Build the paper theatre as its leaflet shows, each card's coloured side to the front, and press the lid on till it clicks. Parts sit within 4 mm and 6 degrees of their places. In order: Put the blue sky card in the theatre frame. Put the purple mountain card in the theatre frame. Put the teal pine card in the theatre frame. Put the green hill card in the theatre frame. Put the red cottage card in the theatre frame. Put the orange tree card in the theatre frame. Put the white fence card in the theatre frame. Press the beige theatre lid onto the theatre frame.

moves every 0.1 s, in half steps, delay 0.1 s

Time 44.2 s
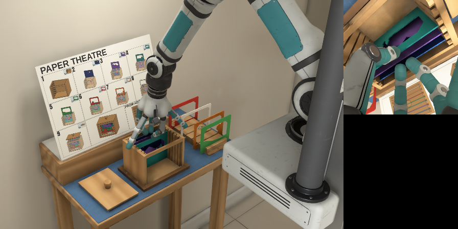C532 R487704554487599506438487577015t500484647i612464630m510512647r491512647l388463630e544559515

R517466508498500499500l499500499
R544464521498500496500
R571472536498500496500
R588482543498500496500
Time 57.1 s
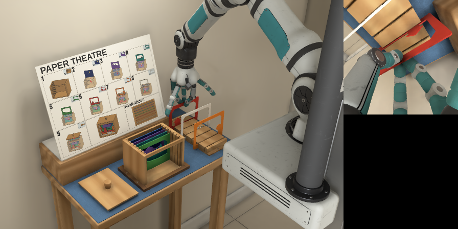C532 R515710615500600500435500576003t500491647i612464629m507507648r493507648l388464629e554581547

Rt500504497i499500501m496497496r504496495l501500501
Rt500506496i497501503m495495494r505495493l504501503
Rt500506496i495501504m495496493l505502505
R501492498t500507497i494502505m494494495r507493496l506502505
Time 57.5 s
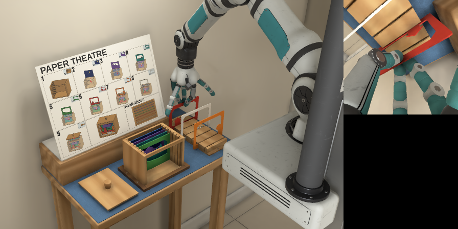C532 R515710615500600500435500576001t500492646i611464631m506507648r494507648l390464631e554581547

R501480498i494502505m494494496l506502505
R503472500i494502504l506502505
R503468500i494502504l506502504
R503454500i494502504l506502504
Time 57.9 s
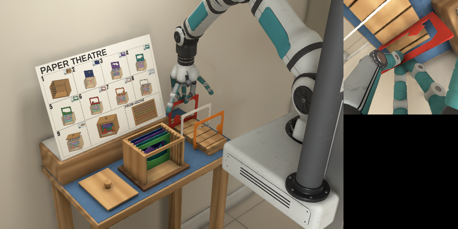C532 R515707615500600500435499576001t500493647i603466636m507507648r494506650l396466637e555579546

R501432498l506502504
R501412498i497501503l506502504
R501400498i496501503l506502503
R505396494
